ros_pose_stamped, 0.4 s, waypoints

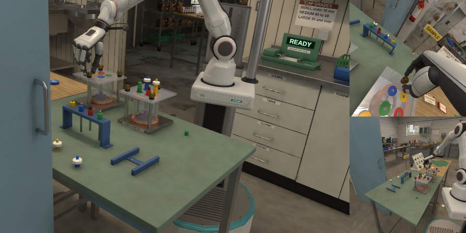R 315 -562 175, -1 -2 -100, 91 -42 0, 16, tips 16 41 177, 26 93 178, 10 64 99, -14 59 88, -31 58 80. Base. Camera 1745 91 611, -92 -16 -37, -21 97 11
pose: {position: {x: 0.3146, y: -0.5616, z: 0.1748}, orientation: {x: 0.843, y: 0.538, z: -0.009, w: 0.006}}
gripper: {position: 0.0162}
thumb: {thumb_x: 0.0156, thumb_y: 0.0406, thumb_z: 0.1765}
index: {index_x: 0.0263, index_y: 0.0925, index_z: 0.1782}
middle: {middle_x: 0.0096, middle_y: 0.0636, middle_z: 0.0990}
ring: {ring_x: -0.0143, ring_y: 0.0588, ring_z: 0.0882}
little: {little_x: -0.0309, little_y: 0.0578, little_z: 0.0798}
base: {forward: 0.0000, left: 0.0000, turn_left: 0.000}

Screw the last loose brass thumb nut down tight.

pose: {position: {x: 0.3146, y: -0.5620, z: 0.1747}, orientation: {x: 0.843, y: 0.538, z: -0.008, w: 0.006}}
gripper: {position: 0.0000}
thumb: {thumb_x: 0.0047, thumb_y: 0.0557, thumb_z: 0.1761}
index: {index_x: 0.0383, index_y: 0.0781, index_z: 0.1767}
middle: {middle_x: 0.0096, middle_y: 0.0635, middle_z: 0.0982}
ring: {ring_x: -0.0144, ring_y: 0.0590, ring_z: 0.0879}
little: {little_x: -0.0310, little_y: 0.0580, little_z: 0.0791}
base: {forward: -0.0001, left: -0.0001, turn_left: 0.000}
